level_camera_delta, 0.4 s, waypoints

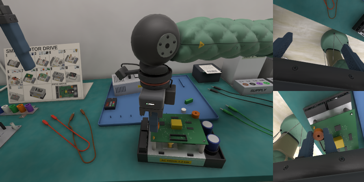R 29 263 257, 0 100 0, 26 0 97, 22. L -256 68 215, 0 100 0, 99 0 16, 110. Camera 1251, -4 53 85, 100 7 0

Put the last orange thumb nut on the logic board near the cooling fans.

R497516491500478500478 L500500500
